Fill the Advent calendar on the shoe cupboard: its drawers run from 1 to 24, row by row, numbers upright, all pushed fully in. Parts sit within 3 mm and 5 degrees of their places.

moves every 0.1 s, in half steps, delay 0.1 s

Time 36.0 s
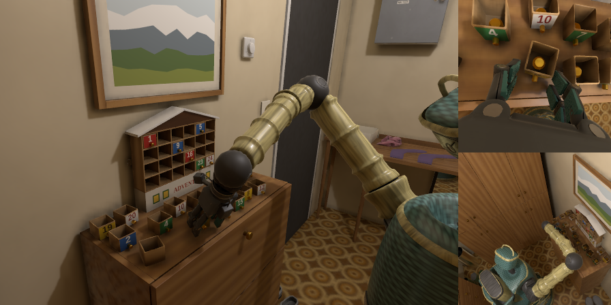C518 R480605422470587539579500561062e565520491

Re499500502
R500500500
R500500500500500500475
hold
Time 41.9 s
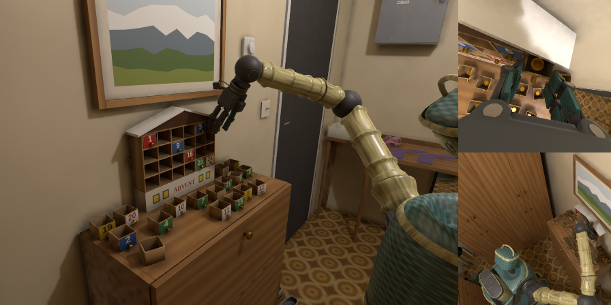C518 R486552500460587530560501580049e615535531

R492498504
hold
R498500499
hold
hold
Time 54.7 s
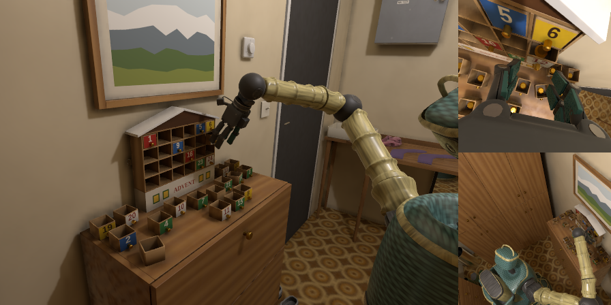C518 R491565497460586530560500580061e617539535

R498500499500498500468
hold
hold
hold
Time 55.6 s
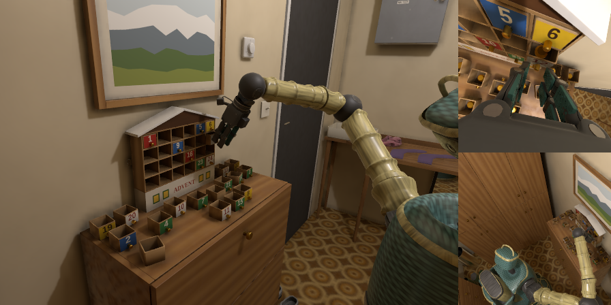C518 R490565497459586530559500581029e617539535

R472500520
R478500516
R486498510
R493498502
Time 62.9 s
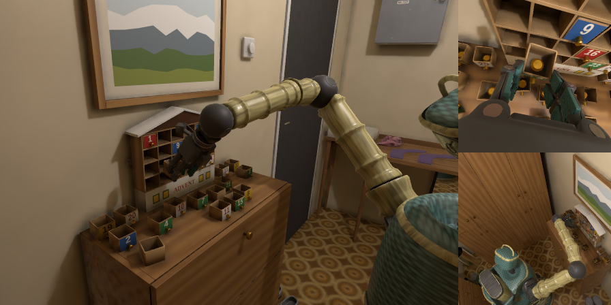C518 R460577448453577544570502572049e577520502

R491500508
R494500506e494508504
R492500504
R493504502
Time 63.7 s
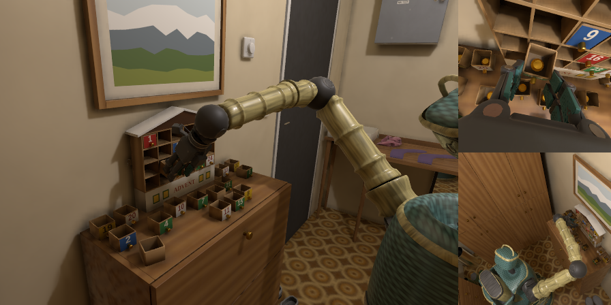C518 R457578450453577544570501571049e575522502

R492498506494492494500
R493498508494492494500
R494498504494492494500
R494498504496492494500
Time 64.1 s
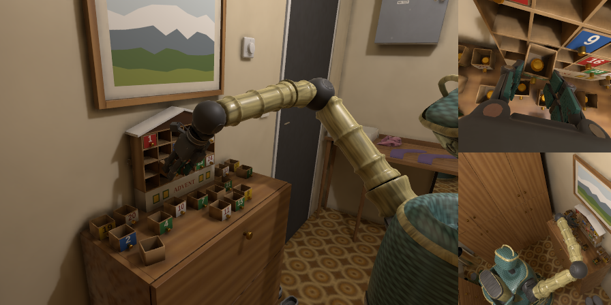C518 R456577451455580540568501573049e575523503

R493496508496490494500
R493496508494490494500
R493496508494492494500
R494496506496494494500
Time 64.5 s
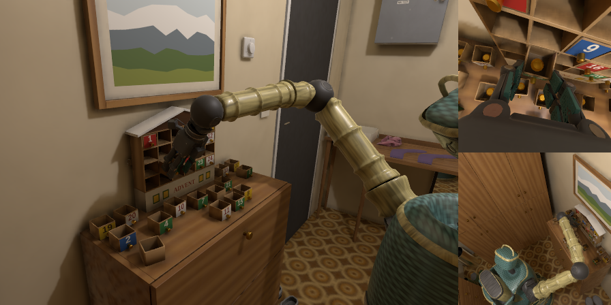C518 R456576453457583535564500577049e575525506

R496496507496494494500
R496494507496494494500
R495496509497494497500e496514511
R493498508499498497500
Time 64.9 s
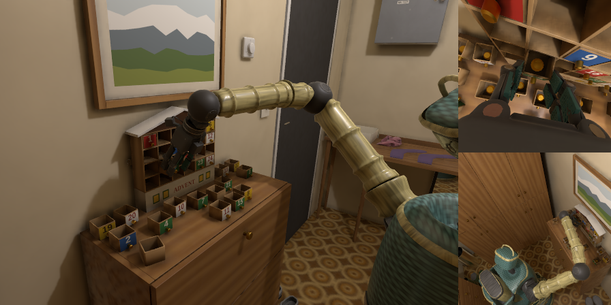C518 R454575455460586530560500580049e575527507

R491500508
R490498505
R492498506
R494500504
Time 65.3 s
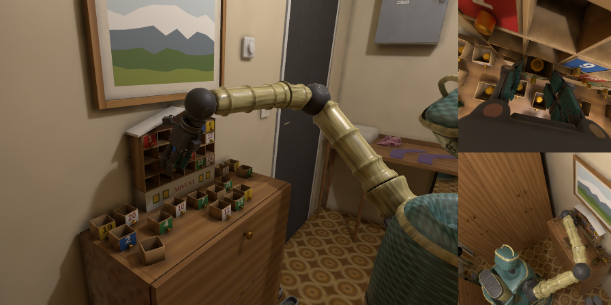C518 R453575456460587529560500580049e574528508

hold
hold
hold
hold
R500498500500500500512
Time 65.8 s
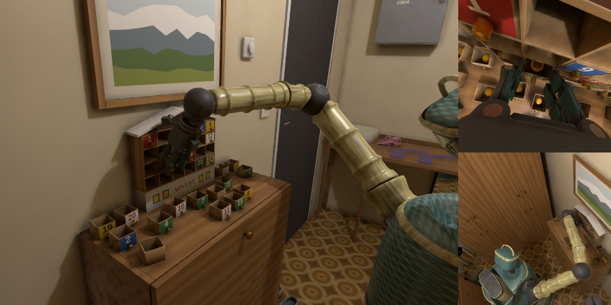C518 R452575457460587529560500580049e573528508

hold
hold
R501500498
R506502494
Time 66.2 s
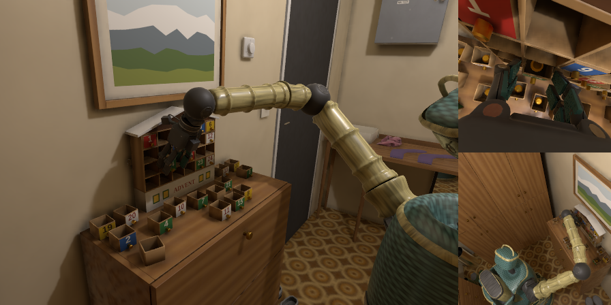C518 R452575457460587529560500580061e574528508

R518508483
R524510478501500503500
R518506483
R509504491e503504505
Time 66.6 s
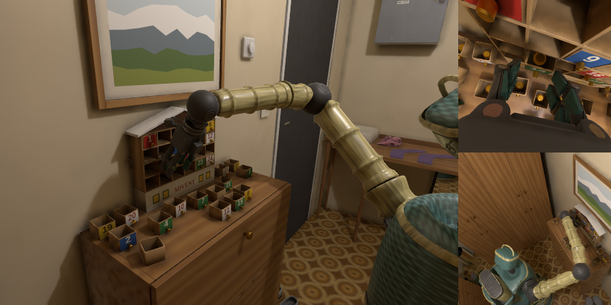C518 R455576454460587530560500580061e575527508

hold
R500502500
R503498499500500500468
hold
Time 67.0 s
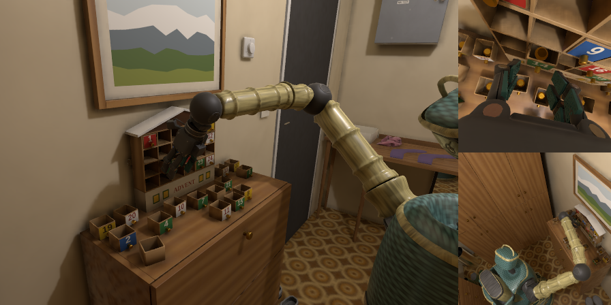C518 R456577453459586530560500580061e575528508

R500500500
hold
R498500499
R492500506
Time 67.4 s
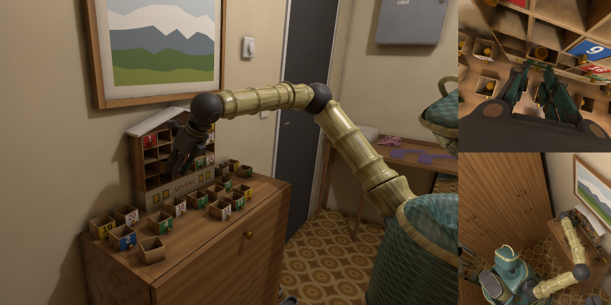C518 R456577453459586530560501580029e575528508

R481500513
R477500518
R478500516
R484498509
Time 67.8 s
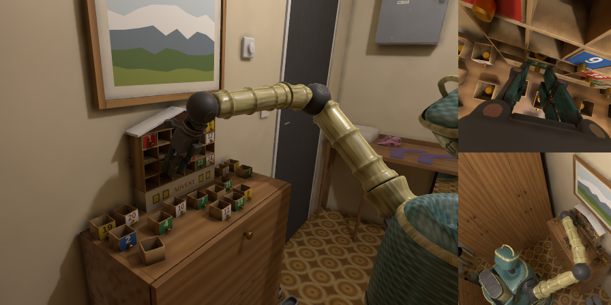C518 R453577456459587530560500580029e574528508

R492498506
hold
hold
R506498496e501502504
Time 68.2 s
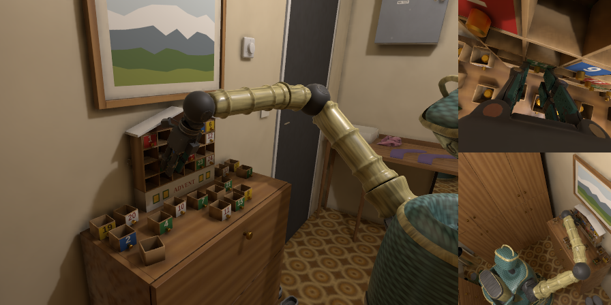C518 R451577457460587529560500580029e573528508

R515500486
R529506463
R538512443500500500533
R532522422e487486477
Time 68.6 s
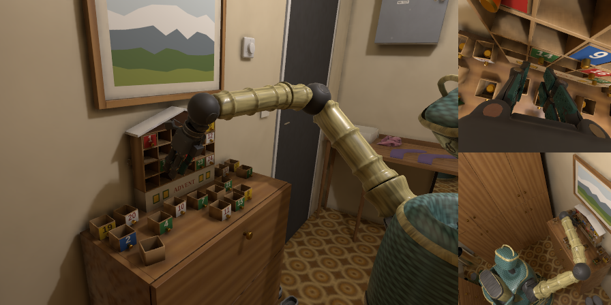C518 R456578452459586530560501580029e574528508

R521534410e470490465
R511542404501502498500e461488453
R509540404e456488448
R508536412500502500500e459490451
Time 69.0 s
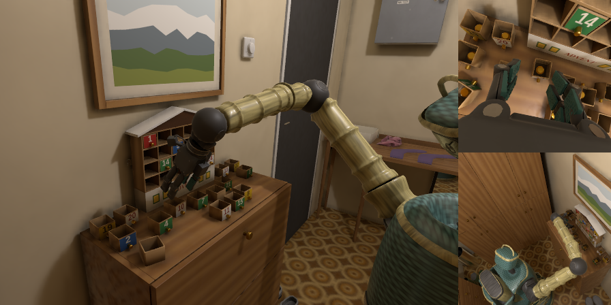C518 R460585433460586531560500580062e569524500

R508532425e466492455
R506526439e472496463
R506520451e476498471
R503514467498502499500
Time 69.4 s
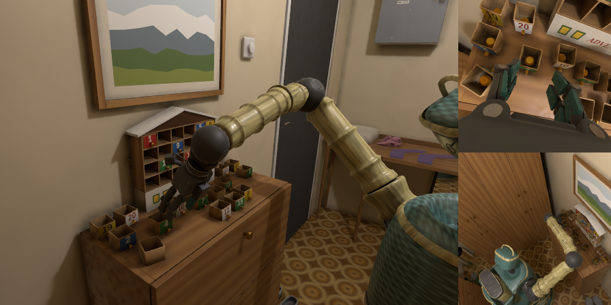C518 R462591417460586531561500579062e562522490

R503510480
R501504490
hold
hold
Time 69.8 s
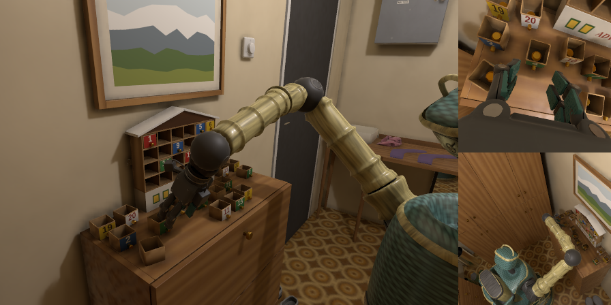C518 R462593413461587531562500579062e559522487

hold
R495512503
R490526505
R482542511500498500500e484520505
R478550516e478528510
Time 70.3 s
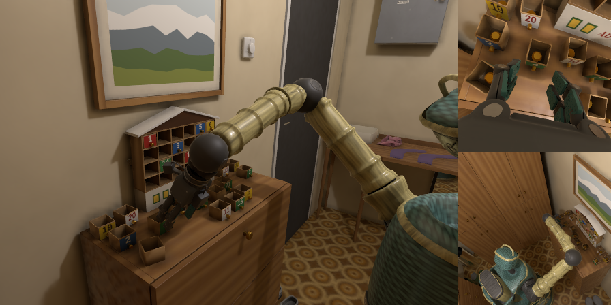C518 R461596414461587531562500579062e558523487

R475542517e480524508
R476528515e485518506
R483516513
R488508511
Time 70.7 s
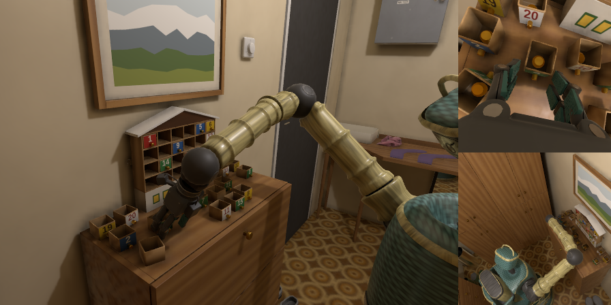C518 R456605417460587530561500579062e554528489

hold
hold
R501500498500500500475
R500500500
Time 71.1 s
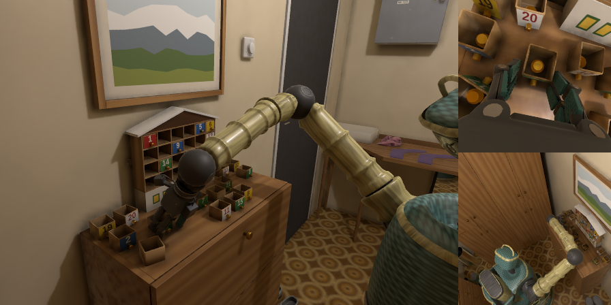C518 R454606419460587530561500579062e554529489

hold
hold
hold
hold
R500488500
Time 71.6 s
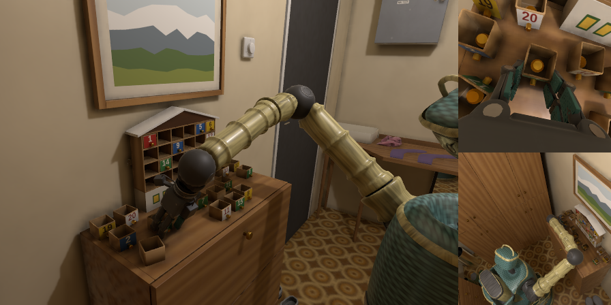C518 R454606419460587530561500579049e554529489

R501474503
R506454508502500501500e519486506
R513438519e530482512
R522428537503502503500e546476521
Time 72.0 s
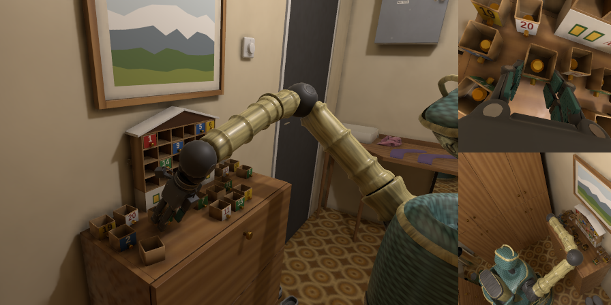C518 R455599420460586531561500579049e556527489

R530426554504504506500e557476532
R535430564504506506500e563478538
R538434570504506506500e565482539
R540438570505506504500e567486539
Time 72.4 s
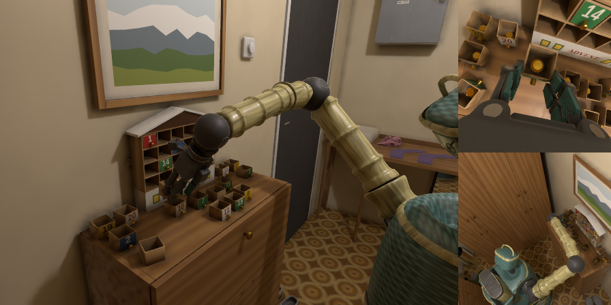C518 R461583432458584534563501577049e568522496

R540440570505506504500e568488537
R540440570504506506500e566490537
R540440570506506506500e566494535
R540440570506506506500e565496532
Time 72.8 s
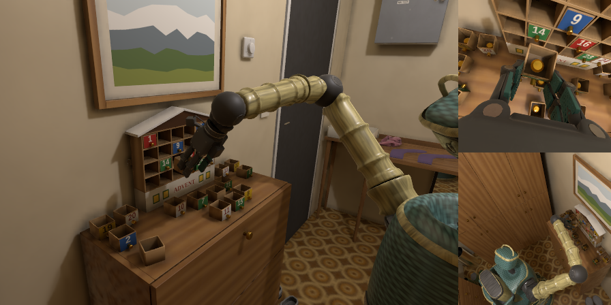C518 R470570448455581538566501575049e583520505

R536442569505506504500e561498531
R531446565505504504500e554500527
R523454558505504504500e546502521
R509464549503504503500e528504516
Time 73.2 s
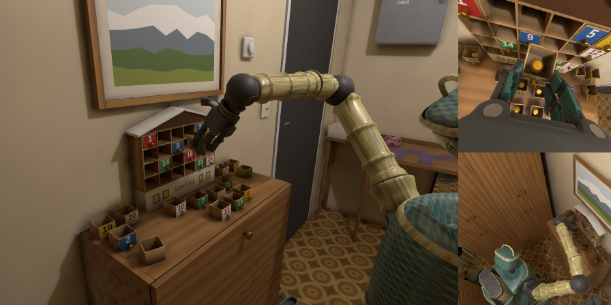C518 R478558462454578542569501573049e596520512

R499474540e515504511
R491488527502502501500
R489496515
R492498506
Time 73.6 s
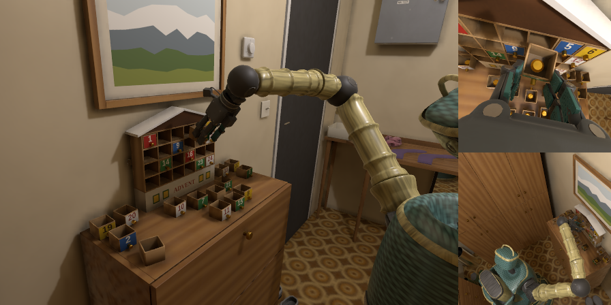C518 R477554470454577544570501572049e600520515

hold
hold
hold
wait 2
R497500501
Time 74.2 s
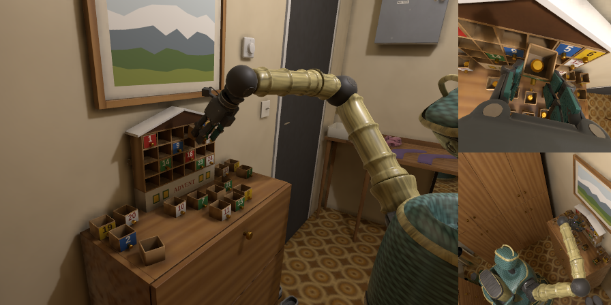C518 R476554471454577544570501571049e600520515

R494500504497500497500
R494502506495500496500
R492502506495500496500
R492500506497500497500
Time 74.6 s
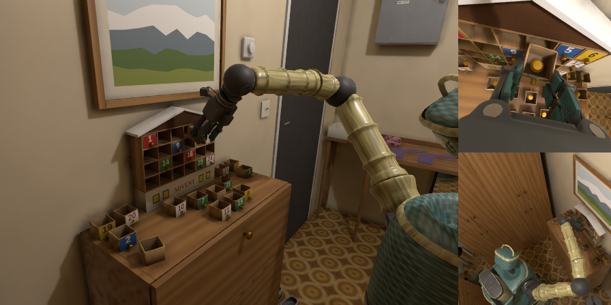C518 R475554472455579542570501571049e599521515

R492500504
R493504502
R494506498
R494508494
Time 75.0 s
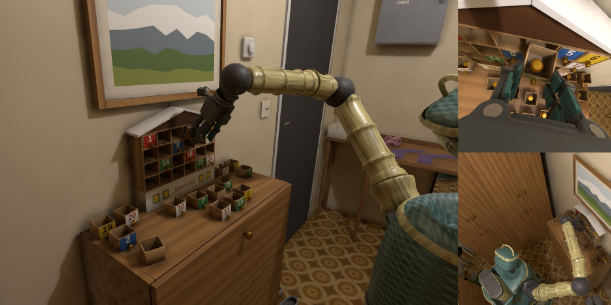C518 R474555473456580541570501571049e598521515

R495506496500498500500
R494504500497494497500
R492500504494492494500
R492500506494492492500e492516510
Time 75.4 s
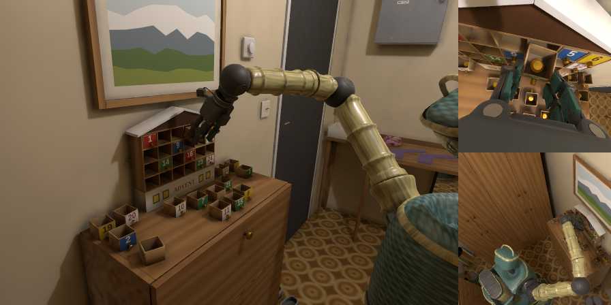C518 R473555473456581540569501572049e598522515

R490500505494492492500
R492498506492490491500
R493498508492490491500
R493498508494490494500
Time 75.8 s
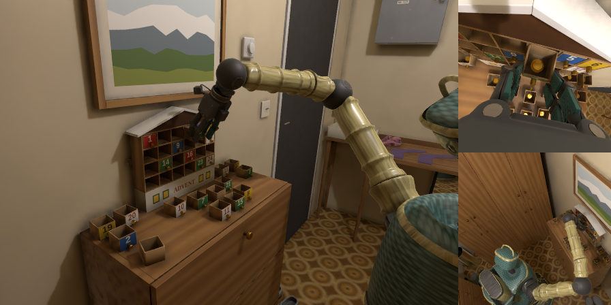C518 R472554475459585535565500576049e596524516

R493498508496492494500
R491498508494494494500
R493496508494494494500
R493496508496492494500
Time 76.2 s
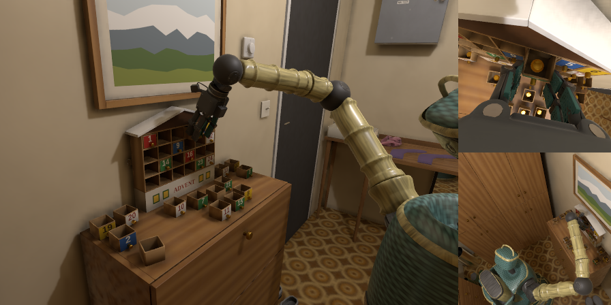C518 R471553476462588530561500579049e595525518

R493498508
R494498506
R492500506
R490500505
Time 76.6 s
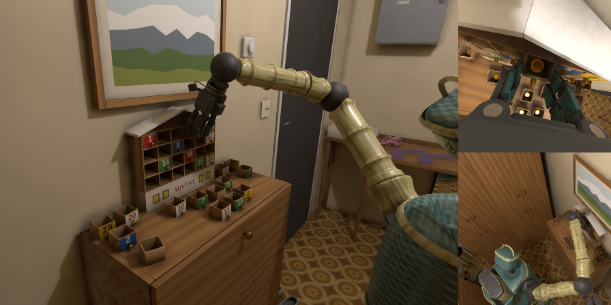C518 R470552478463589527559500581049e595526518

R492500504
hold
hold
R500500500498500499512
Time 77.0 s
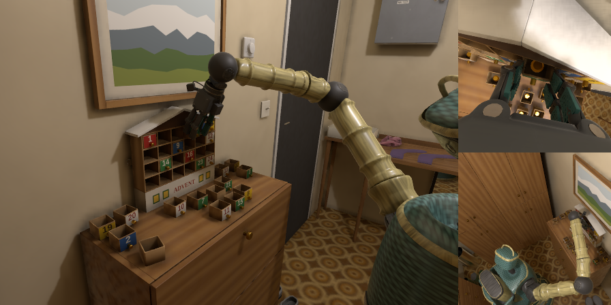C518 R469552479463589527559500581049e594526518

hold
hold
hold
hold
R512502489503500503500
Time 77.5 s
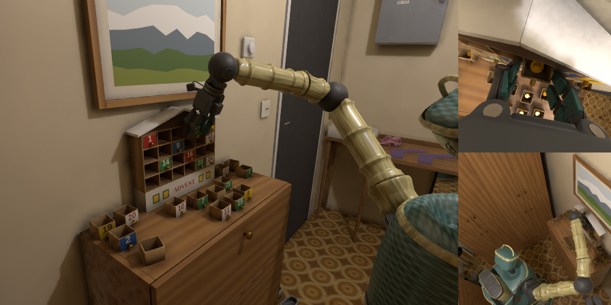C518 R469552479463589526559501581061e594526518

R527506477504500506500e520498509
R529506476504500506500e518500508
R518504485503500503500e511500504
R507504492
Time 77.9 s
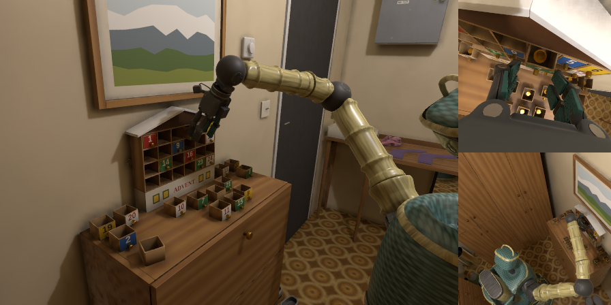C518 R473554475460587529559500581061e597526519

R503500497
hold
R500500500500500500468
hold
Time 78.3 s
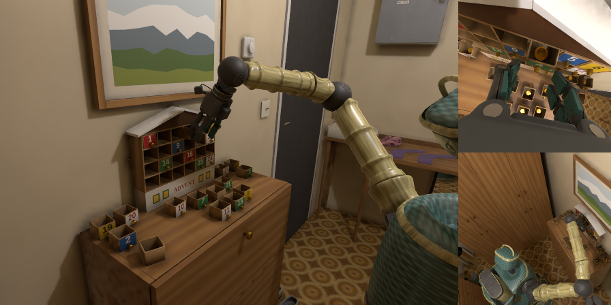C518 R474554475460587529559500581061e598526519

hold
hold
R491500489
hold
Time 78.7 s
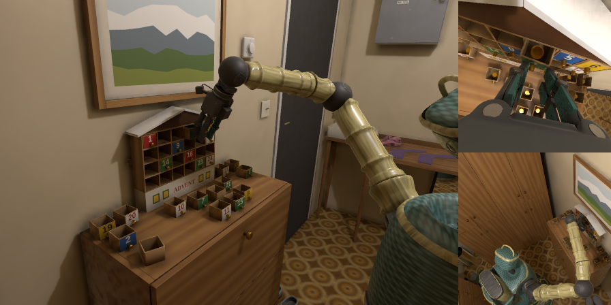C518 R475554476460587530560500580032e598526519

R490500492
R479500499
R468500506
R460502512499496502496
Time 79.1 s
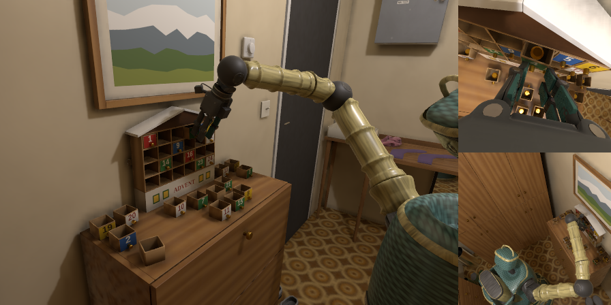C518 R474553477461587530561500579032e597526519

R460506512
R466506506
R473506499
hold
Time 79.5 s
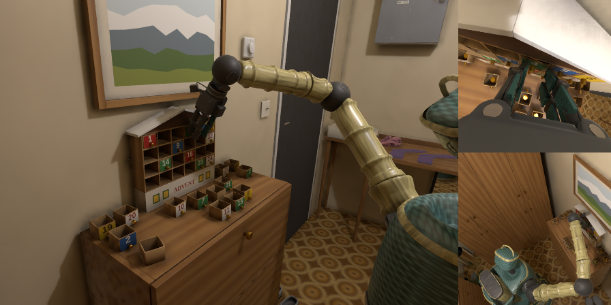C518 R470553480461587530560500580032e596526518

hold
R490506486e496504505
R505506478e504504508
R531514477e523506514
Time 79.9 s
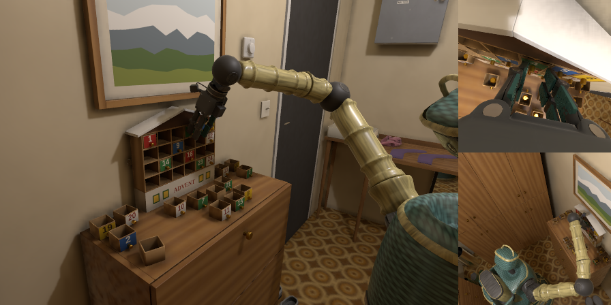C518 R470553480460586530561500580032e595526519

R556522485500496500533e542514527
R574532518e561526544
R578546545498498499500e571540553
R577554555499496497500e576552557
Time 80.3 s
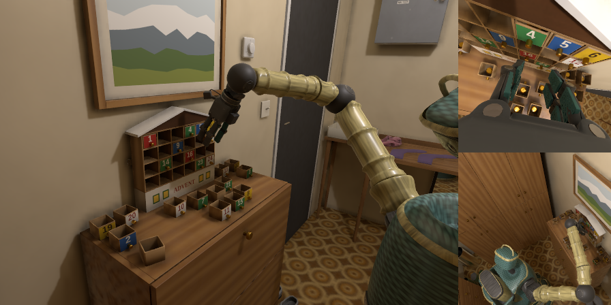C518 R482560480459586530559500581060e603529524

R573552554e575556554
R573552554e573558552
R571552553501498498500e575562548
R573552554e576566544
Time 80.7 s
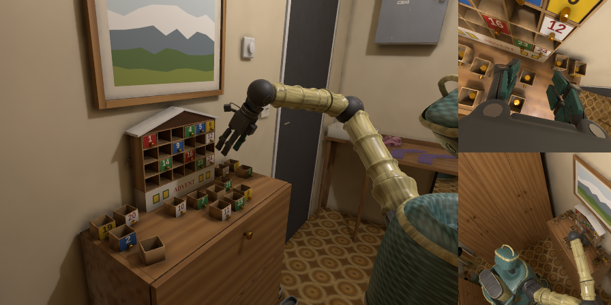C518 R498571492458586529557500582062e620541537

R573550554501498498500e575572542
R573552554
R569552552499498497500
R564546549
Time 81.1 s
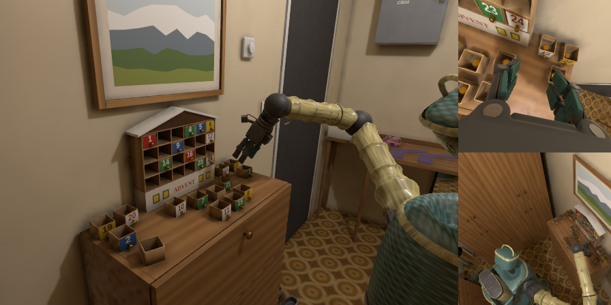C518 R514583504458586528556500583062e637557546

R558540542
R547534535
R535526527501498498500
R525518519
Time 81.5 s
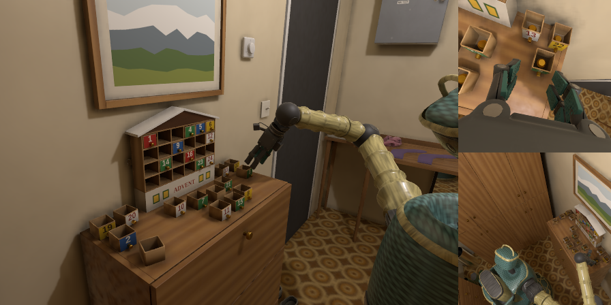C518 R525591513458587527555500583062e650572551

R516512509
R508504503
hold
hold
